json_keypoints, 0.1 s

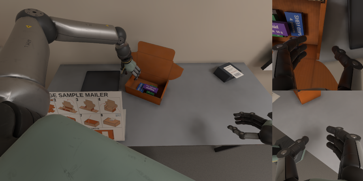R 468 -301 179, 35 66 -67, 89 -47 0, 44, tips 0 -31 145, 23 30 147, 0 30 146, -23 30 146. L 614 284 100, 21 -8 -97, 3 100 -8, 62, tips 0 46 145, 23 -34 147, 0 -34 147, -23 -36 147. Base. Head 24 54. Camera 120 29 690, 53 24 -81, 41 -91 0
{"right": {"points": [426.2, -380.5, 259.6, 439.4, -286.6, 179.4, 496.1, -316.4, 179.4], "thumb": [0.0, -31.5, 144.6], "index": [23.0, 29.5, 146.5], "middle": [0.0, 30.3, 146.2], "ring": [-23.0, 29.9, 146.4]}, "left": {"points": [589.0, 293.7, 217.4, 615.5, 325.1, 97.4, 612.7, 242.9, 103.6], "thumb": [0.0, 45.8, 145.1], "index": [23.0, -34.4, 146.5], "middle": [0.0, -34.4, 146.6], "ring": [-23.0, -36.0, 147.0]}, "base": [0.0, 0.0, 0.000], "head": [0.420, 0.949]}

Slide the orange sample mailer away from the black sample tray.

{"right": {"points": [426.5, -380.1, 259.5, 439.5, -286.1, 179.3, 496.5, -316.1, 179.3], "thumb": [0.0, -32.1, 144.9], "index": [23.0, 30.1, 146.5], "middle": [0.0, 30.6, 146.7], "ring": [-23.0, 30.5, 146.4]}, "left": {"points": [589.2, 296.2, 191.8, 616.1, 319.4, 72.6, 613.8, 254.1, 77.4], "thumb": [0.0, 36.3, 145.1], "index": [23.0, -26.0, 146.5], "middle": [0.0, -26.9, 146.6], "ring": [-23.0, -24.5, 147.0]}, "head": [0.418, 0.950]}
